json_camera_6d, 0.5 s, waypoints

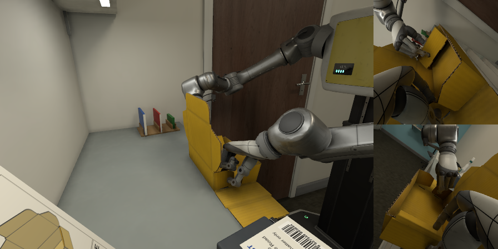R 64 70 696, 4 98 18, 15 18 -97, 15, tips 15 29 133, 17 75 135, 7 47 76, -11 44 67. L 111 154 518, -41 89 22, 45 40 -80, 0, tips 19 -45 122, 20 -58 124, 7 -49 68, -11 -47 60. Base. Camera 343, -2 -95 -32
{"right": {"position": [0.064, 0.070, 0.696], "rotation": [0.988, -0.068, 0.137, 0.147, 0.177, -0.973], "gripper": 0.015, "thumb": [0.015, 0.029, 0.133], "index": [0.017, 0.075, 0.135], "middle": [0.007, 0.047, 0.076], "ring": [-0.011, 0.044, 0.067]}, "left": {"position": [0.111, 0.154, 0.518], "rotation": [0.797, 0.225, 0.560, 0.446, 0.405, -0.798], "gripper": 0.000, "thumb": [0.019, -0.045, 0.122], "index": [0.020, -0.058, 0.124], "middle": [0.007, -0.049, 0.068], "ring": [-0.011, -0.047, 0.060]}, "base": [0.000, 0.000, 0.000]}

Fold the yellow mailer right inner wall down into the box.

{"right": {"position": [0.062, 0.083, 0.707], "rotation": [0.987, -0.072, 0.144, 0.147, 0.038, -0.988], "gripper": 0.000, "thumb": [0.015, 0.036, 0.132], "index": [0.017, 0.072, 0.135], "middle": [0.007, 0.047, 0.075], "ring": [-0.011, 0.044, 0.067]}, "left": {"position": [0.111, 0.156, 0.518], "rotation": [0.798, 0.224, 0.559, 0.445, 0.406, -0.798], "gripper": 0.000, "thumb": [0.022, -0.064, 0.113], "index": [0.023, -0.041, 0.113], "middle": [0.007, -0.049, 0.068], "ring": [-0.011, -0.046, 0.061]}, "base": [0.000, 0.000, 0.000]}
